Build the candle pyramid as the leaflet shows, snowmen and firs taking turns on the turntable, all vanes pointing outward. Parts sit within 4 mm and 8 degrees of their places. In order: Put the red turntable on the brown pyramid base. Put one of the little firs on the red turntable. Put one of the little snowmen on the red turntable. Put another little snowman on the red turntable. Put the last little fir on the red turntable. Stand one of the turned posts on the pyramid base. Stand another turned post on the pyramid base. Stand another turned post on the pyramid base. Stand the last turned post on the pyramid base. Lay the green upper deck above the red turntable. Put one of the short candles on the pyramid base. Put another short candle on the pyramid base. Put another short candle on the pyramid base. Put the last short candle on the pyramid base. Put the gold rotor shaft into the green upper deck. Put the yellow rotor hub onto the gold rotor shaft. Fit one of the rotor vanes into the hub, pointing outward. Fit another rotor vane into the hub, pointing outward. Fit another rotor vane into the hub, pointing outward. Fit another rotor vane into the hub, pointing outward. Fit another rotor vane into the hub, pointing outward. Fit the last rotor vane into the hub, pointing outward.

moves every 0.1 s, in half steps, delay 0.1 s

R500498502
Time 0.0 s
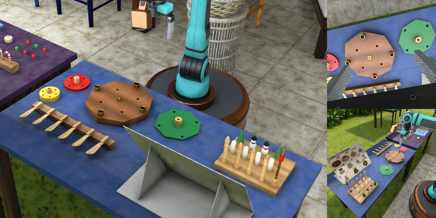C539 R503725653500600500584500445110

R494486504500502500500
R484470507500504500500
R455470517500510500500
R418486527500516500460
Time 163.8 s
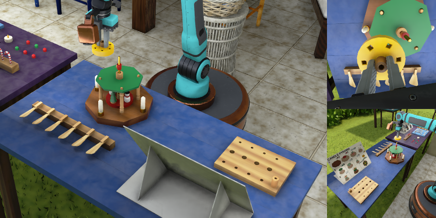C539 R455735644499600500591501459019

R561524491500506498500
R528526498
hold
hold
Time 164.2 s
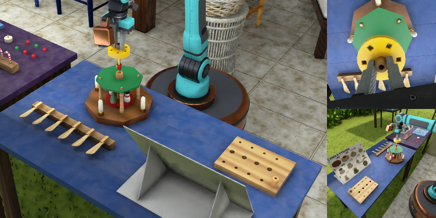C539 R468737642500600500589500455019

hold
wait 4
R500498504
hold
hold
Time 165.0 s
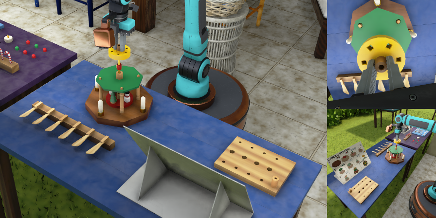C539 R468738642500600500589500455019

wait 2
R500504500
R500510500500502500500
R500516500
R500516500
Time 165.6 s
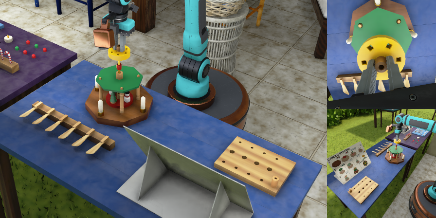C539 R468738642500600500589500455019

R500516502
R500514502
R502508502
R502502502
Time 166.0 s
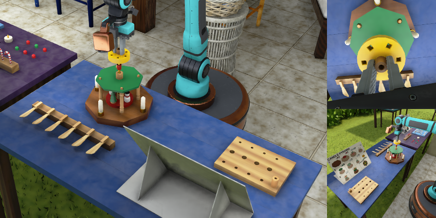C539 R468742641500600500589500454019

hold
hold
R502506502
R502516502
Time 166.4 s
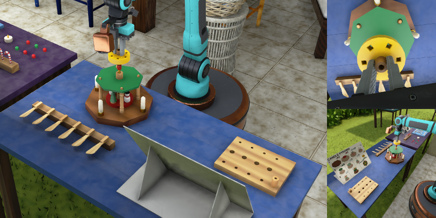C539 R468742641500600500589500454019

R502522502
R500524502
R500524500
R500520500
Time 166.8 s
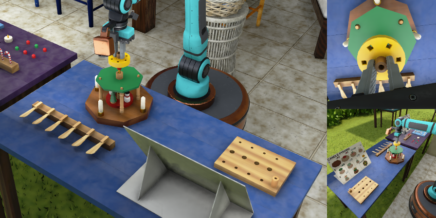C539 R468747641500600500589500454019

R502512502
R502504502
hold
hold
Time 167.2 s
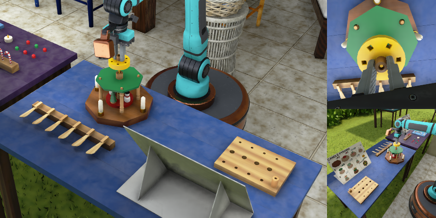C539 R468749642500600500589500454019

R500500502500500500511
hold
hold
R502498502
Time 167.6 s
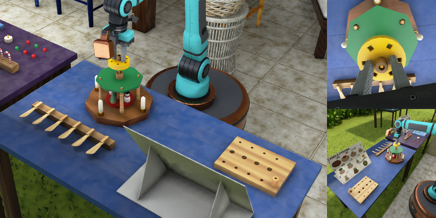C539 R468749642500600500589500454030

R502494500
R502474498
R498454492
R492446465500502500500
R484456435500504500500
